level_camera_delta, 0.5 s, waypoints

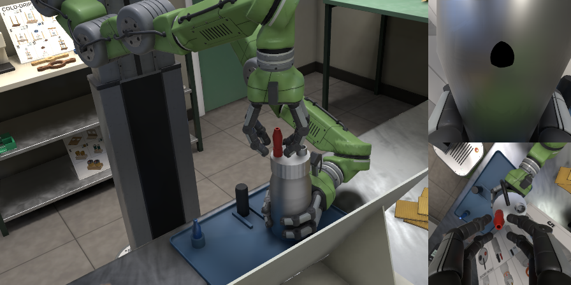R 74 417 692, -1 100 0, 98 1 -21, 25, tips 18 -21 147, 18 20 146, -18 20 146, -18 -20 146. L 70 589 683, -74 13 -66, -67 0 75, 31, tips 18 26 143, 18 -21 144, -18 -21 143, -18 22 143. Base. Camera 638, -5 50 86, 100 9 0

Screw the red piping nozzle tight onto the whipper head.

R518499506500375500499t500500500i500500500m500499500r500501500 L500500500500500500485t500475490i501521496m502530488r502470489 B500500500
